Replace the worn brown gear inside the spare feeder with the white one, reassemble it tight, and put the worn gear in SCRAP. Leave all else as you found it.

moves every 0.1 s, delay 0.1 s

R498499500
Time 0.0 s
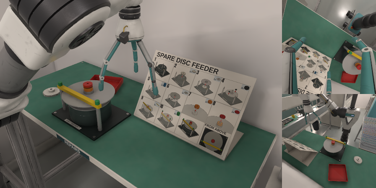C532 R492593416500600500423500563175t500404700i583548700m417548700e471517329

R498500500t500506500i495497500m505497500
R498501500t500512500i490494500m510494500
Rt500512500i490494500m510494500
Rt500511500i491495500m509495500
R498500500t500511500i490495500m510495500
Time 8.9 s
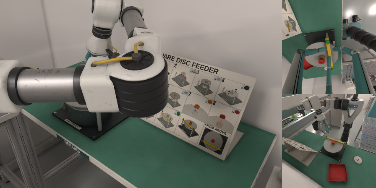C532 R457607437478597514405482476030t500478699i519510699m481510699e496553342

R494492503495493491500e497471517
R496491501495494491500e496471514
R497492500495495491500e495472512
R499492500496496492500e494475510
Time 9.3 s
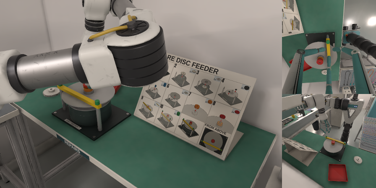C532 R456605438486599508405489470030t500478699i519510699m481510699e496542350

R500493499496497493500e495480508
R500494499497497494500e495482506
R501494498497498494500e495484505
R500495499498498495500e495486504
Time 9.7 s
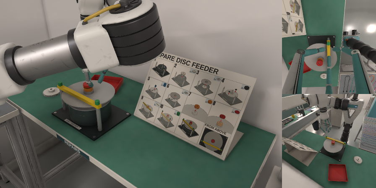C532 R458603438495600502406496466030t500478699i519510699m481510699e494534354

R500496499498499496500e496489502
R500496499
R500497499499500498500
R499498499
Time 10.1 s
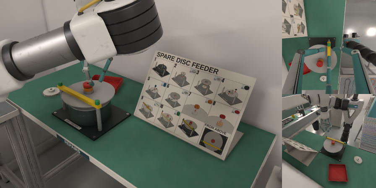C532 R458602437499600500406499465030t500478699i519510699m481510699e492529355

hold
hold
R498509500
R498519500
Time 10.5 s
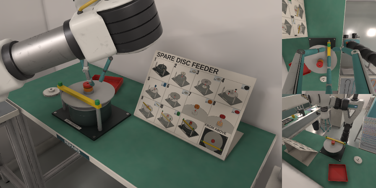C532 R459602437500600500406500465030t500478699i519510699m481510699e492529355

R498528500
R499530500500499500500
R498526500
R498519500
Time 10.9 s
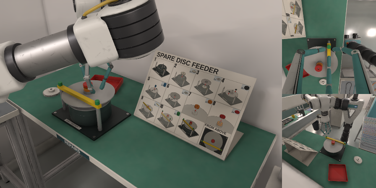C532 R458609437500600500407500464030t500478699i519510699m481510699e493532356

R498511500
R498506500
hold
hold
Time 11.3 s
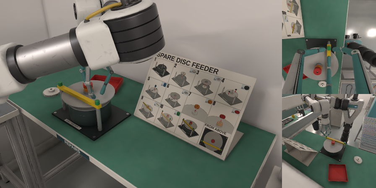C532 R458615437500600500407500464030t500478699i519510699m481510699e494534357

hold
hold
R499506499
R500513499
R500519499e502507498
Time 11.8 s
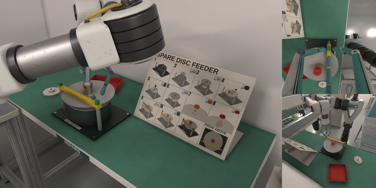C532 R458616437500600500407500464030t500478699i519510699m481510699e494534357

R500520499e502506497
R500518499
R499515499
R499512499
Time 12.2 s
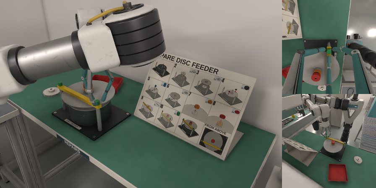C532 R459623437500600500407500464030t500478699i519510699m481510699e495536357

R499509500
hold
Rm498502502
Rm497502503
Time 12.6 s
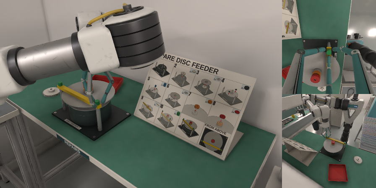C532 R458624437499600501407500464029t500478699i519510699m483510697e495537357

Rm496502504
hold
Rm495503505
R501503498t500505500i496498500m500500503
R501499498t500511500i491495500m505497502
R501497498t500502499i497498499m501499500
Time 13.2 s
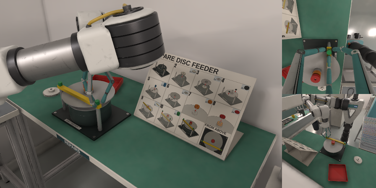C532 R459624437499600501407500464028t500479699i518510699m483510698e495538357

Rt500510496i486492495m515491496
Rt500519492i476486488m526485489
Rt500526490i468481484m532481485
Rt500516494i478487490m523487490
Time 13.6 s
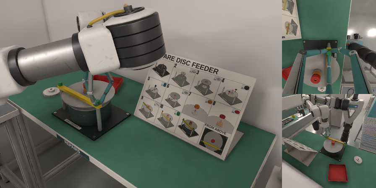C532 R459624437499600500407500464013t500488697i510506698m488507698e495537357

Rt500515495i479487491m522488491
Rm522490491
hold
R498497500
hold
R497496500i479486490m523491491
R497495500
R497494500i478486489m524491490
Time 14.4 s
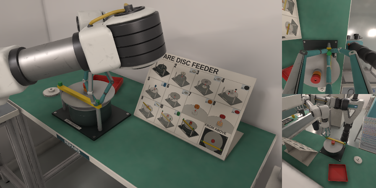C532 R459624437500600500407500464012t500488698i510507698m488505698e495537357

R498493500t500519493i474484487m527489488
R498495500t500520492i471484486m528487487
R499497500i470485485m527486487
R499497500t500520492i468485485m527484487
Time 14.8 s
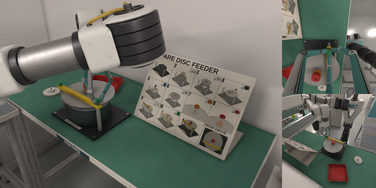C532 R459622437500600500407500464011t500489697i512505698m491507698e495537357

R498496500t500520492i467484484m527483486
R498496499t500521492i466484483
R498496500m529483485
R498496500i468485484m528484486
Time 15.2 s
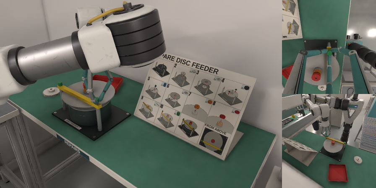C532 R459621437500600500407500464011t500489697i512506698m490507698e495536357

R499495500t500520493i469485485
R499495500t500519493i469486485m527485487
Rt500518493i470486486m526485488
Rt500517493i471487486m525486488
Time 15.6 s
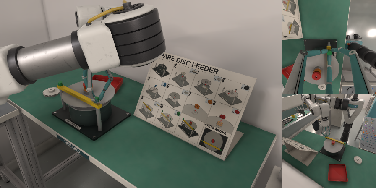C532 R459620437500600500407500464011t500490697i511506698m490507698e494536357

Rt500516494i472487487m524487489
Ri473487487
Ri471486486m525487488
R498497499500499500500t500514495i475488489m522488490
R500489498500494500500t500511496i479491491m518491492
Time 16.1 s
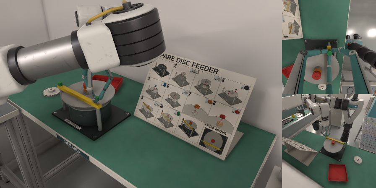C532 R459620437500600500407500464011t500490697i511507698m490507698e494536357

R504480495500488500500t500508498i482493493m516493494
R514477486500482500500t501506498i484494494m514494495
R524482477500478500500t501505499i485494495m512494496
R533497469500476500500i486495495m511495496e500514454
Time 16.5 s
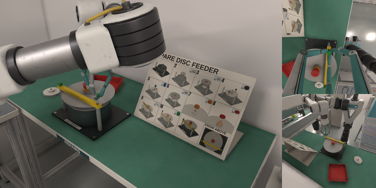C532 R461615435500600500411500454012t500489698i511507699m489507698e494535353

R538513465500475500500t501504499i487496495
R540524463500475499500i488496496m510496497
R541529462500475499500t501504499
R541530462500474499500i489496496
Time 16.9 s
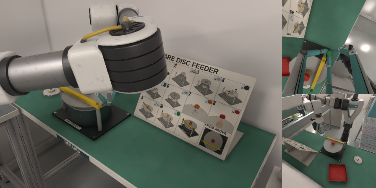C532 R471616426499600500425500433013t500488698i511507699m489507698e494541338

R541530462500474499500t501503499m510496496
R540530462500475499500
R540530462500475499500
R540531462500475499500m509497497
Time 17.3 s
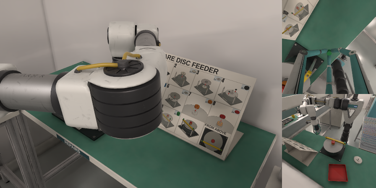C532 R487628411500600500451500413013t500488698i511507699m489507699e491551323

R541531462500475499500
R541531462499474500500
R541530463500474500500
R540530463500475499500
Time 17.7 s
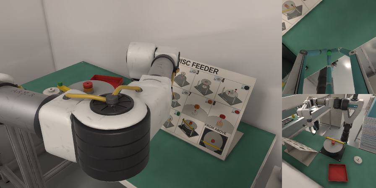C532 R499637400500600500474500403013t500488698i511507699m488507699e487558311

R538529465500475499500
R531528470500475499500
R524528478500474499500
R514524486500475499500
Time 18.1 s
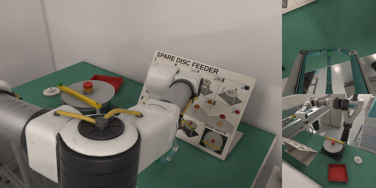C532 R514649387499600500507500400013t500488698i511507699m488507699e483561305

R507519493500476499500t500502499i492497497m507498497
R501512498500483499500t500501500i497499499m502499499
R499507499t500499500i501500500m499500500
Rt500499500i501501500m499501500
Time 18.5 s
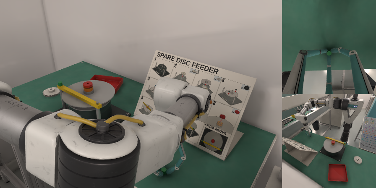C532 R518657383500600500534500406014t500487698i511507699m488507698e483562304

Rt500498500i502501500m499501500
Rt500497500i502502500m498502500
Rt500495500i505503500m496503500
Rt500495501i507504501m494504501
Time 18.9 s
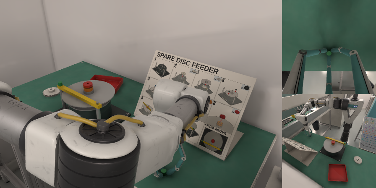C532 R518657383500600500536500407018t500485698i513508698m487508698e483562304

Rt500495501i507504501m493504501
R499493500t500495501i506503501
R498483500t500495501i505502501m495502501
R495472504500496500500t500498501i501500501m499500501
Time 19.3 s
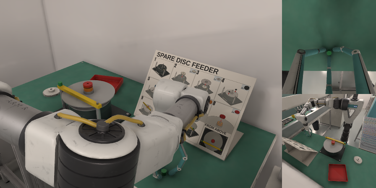C532 R518657383500600500536500407032t500479699i520512699m480512699e483562304

R488464509500489500500t500501500i498499500m502499500
R478462518500482500500i497498500m503498500
R466465528500477500500
R456468536500475500500
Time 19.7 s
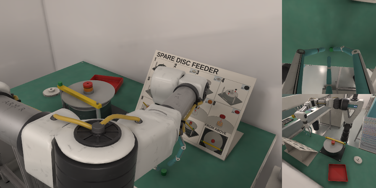C532 R516647386500600500545500411033t500478700i520512700m480512700e482561304

R450470541500475500500
R448471542500475500500
R448472543500475501500
R448472542500475501500
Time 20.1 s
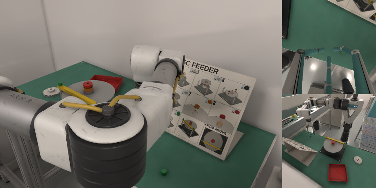C532 R503638397501600500566500425031t500478700i519511700m481511700e487559311

R448472542500475501500
R447472542500475500500e512466545
R447472542500475500500e510461549
R447471543500475500500e508462551
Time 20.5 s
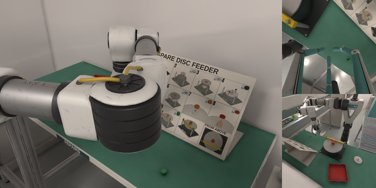C532 R484628413500600500587500450031t500478700i519511700m481511700e492553325

R447472543500475501500e505470555
R447477543500475501500e503476556
R446483544500475501500e500479560
R444489545500475500500
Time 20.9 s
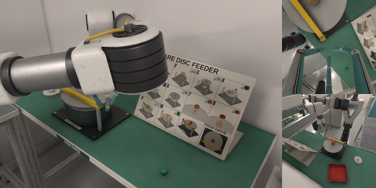C532 R467620428500600500597500477031t500478700i519511700m481511700e495540345

R444492545500475500500
R443494545501475500500
R444494546501475501500e486491565
R443495545501475501500e482491564
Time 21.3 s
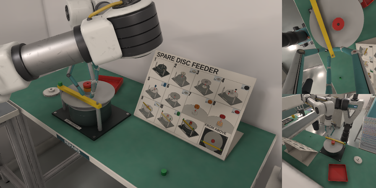C532 R449616443501600499600499507031t500478700i519511700m481511700e493535368

R444494546500475501500e478492564
R445495544500475500500e476496561
R448495542501475500500e474498556
R453496537501475500500e475500548
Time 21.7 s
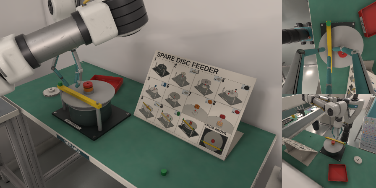C532 R431615459500600499594500535031t500478700i519511700m481511700e486531391

R460497531501474501500
R469498524501475501500
R478499517501475501500
R486499511501479500500
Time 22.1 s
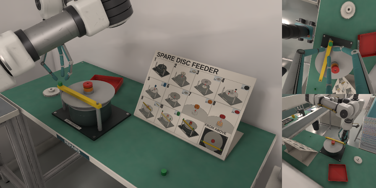C532 R417614470500600499579501561031t500478700i519511700m481511700e478532407

R492500505
hold
hold
hold
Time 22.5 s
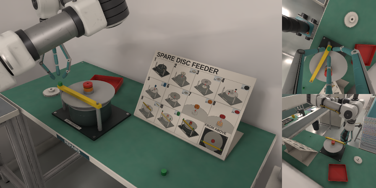C532 R414614473500600500567500574031t500478700i519511700m481511700e476533410

R498506500
R498513500
R498518500
R498519500
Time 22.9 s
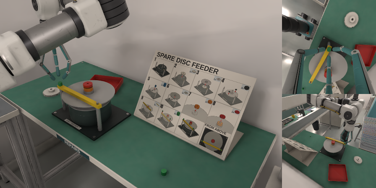C532 R414616473500600500567500574031t500478700i519511700m481511700e476534411

R497516500
R497513500t500503500i497499500m503499500
R498508500t500508500i493496500m507496500
R498505500t500502499i497498499m503498499
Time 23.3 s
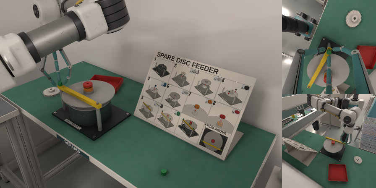C532 R414622473500600500567500574030t500479699i518511700m482511700e476537412

Rt500511496i486492495m514492495
Rt500504500i497498500m501500500
Rt500501502m498501501
R498499500t500501500i494497499m508496498
